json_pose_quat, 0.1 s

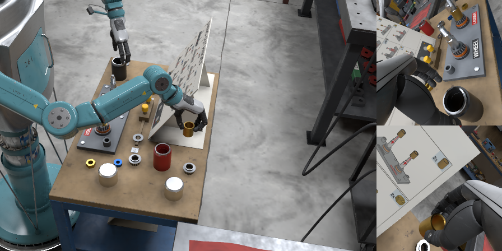R 670 -120 149, 1 -1 -100, 98 21 1, 26, tips 15 25 124, 22 65 126, 4 66 125. L 353 246 107, 0 0 -100, -59 81 0, 72, tips 15 -3 125, 21 -90 126, 4 -90 125. Base. Camera 728 -1095 1123, -4 71 -71, 99 14 8
{"right": {"position": [0.670, -0.120, 0.149], "rotation": [0.005, 0.630, 0.777, 0.000], "gripper": 0.026, "thumb": [0.015, 0.025, 0.124], "index": [0.022, 0.065, 0.126], "middle": [0.004, 0.066, 0.125]}, "left": {"position": [0.353, 0.246, 0.107], "rotation": [0.001, -0.311, 0.950, 0.002], "gripper": 0.072, "thumb": [0.015, -0.003, 0.125], "index": [0.021, -0.090, 0.126], "middle": [0.004, -0.090, 0.125]}, "base": [0.000, 0.000, 0.000]}

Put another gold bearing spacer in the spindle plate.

{"right": {"position": [0.625, -0.120, 0.172], "rotation": [0.003, 0.629, 0.777, -0.001], "gripper": 0.011, "thumb": [0.016, 0.043, 0.119], "index": [0.021, 0.053, 0.122], "middle": [0.004, 0.059, 0.123]}, "left": {"position": [0.353, 0.246, 0.108], "index": [0.021, -0.090, 0.125], "middle": [0.004, -0.091, 0.125]}}
